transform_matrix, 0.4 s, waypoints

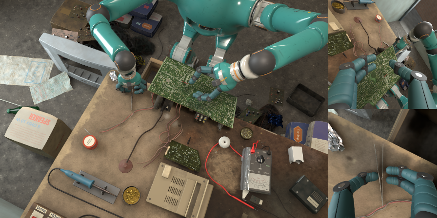R 613 -152 699, 1 1 -100, -46 89 0, 14, tips 0 -16 129, 12 15 130, -12 15 130. L 604 108 924, 28 -67 -69, -58 -69 43, 28, tips 0 23 146, 12 -22 147, -12 -22 147. Camera 1040 192 1766, -35 -16 -92, -41 91 -1
right matrix: -0.886 -0.463 0.005 0.613 -0.463 0.886 0.007 -0.152 -0.008 0.004 -1.000 0.699; gripper: 0.014; thumb: 0.000 -0.016 0.129; index: 0.012 0.015 0.130; middle: -0.012 0.015 0.130
left matrix: 0.764 -0.583 0.276 0.604 -0.282 -0.687 -0.670 0.108 0.580 0.434 -0.689 0.924; gripper: 0.028; thumb: 0.000 0.023 0.146; index: 0.012 -0.022 0.147; middle: -0.012 -0.022 0.147

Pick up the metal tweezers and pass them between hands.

right matrix: -0.886 -0.464 0.003 0.613 -0.464 0.886 0.007 -0.152 -0.006 0.005 -1.000 0.696; gripper: 0.004; thumb: 0.000 -0.013 0.130; index: 0.012 0.008 0.131; middle: -0.012 0.008 0.131
left matrix: 0.764 -0.583 0.276 0.605 -0.282 -0.687 -0.670 0.108 0.580 0.434 -0.689 0.924; thumb: 0.000 0.024 0.146; index: 0.012 -0.022 0.146; middle: -0.012 -0.022 0.146
